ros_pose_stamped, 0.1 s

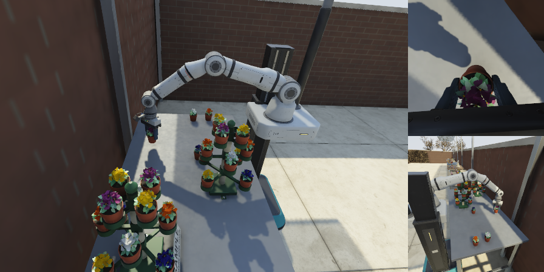R 53 -704 821, 0 0 -100, -64 -77 0, 53. Base. Camera 1070 -534 1506, -83 10 -55, 8 99 7
pose: {position: {x: 0.0528, y: -0.7041, z: 0.8206}, orientation: {x: -0.941, y: 0.339, z: 0.000, w: 0.001}}
gripper: {position: 0.0526}
base: {forward: 0.0000, left: 0.0000, turn_left: 0.000}

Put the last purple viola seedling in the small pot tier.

pose: {position: {x: 0.0661, y: -0.6774, z: 0.8594}, orientation: {x: -0.941, y: 0.339, z: 0.000, w: 0.001}}
gripper: {position: 0.0508}
base: {forward: -0.0002, left: 0.0000, turn_left: 0.000}
